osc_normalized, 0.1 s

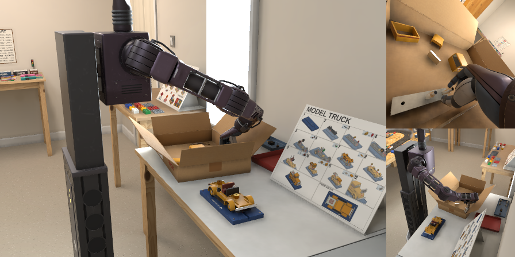R 456 25 43, 0 0 -100, -63 78 0, 12, tips 12 22 105, 13 57 106, 5 37 62, -8 34 55, -18 33 50. Base. Camera -273 -1261 575, 39 88 -28, 91 -41 -1

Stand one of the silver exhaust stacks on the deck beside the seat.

[0.000, -0.002, -0.011, 0.000, 0.000, 0.000, 0.69, 0.000, 0.000, 0.000, 0.000, 0.000, 0.000, 0.000, 0.000, 0.000, 0.000, 0.000, 0.000, 0.000, 0.000, 0.000, 0.000, 0.000, 0.000]
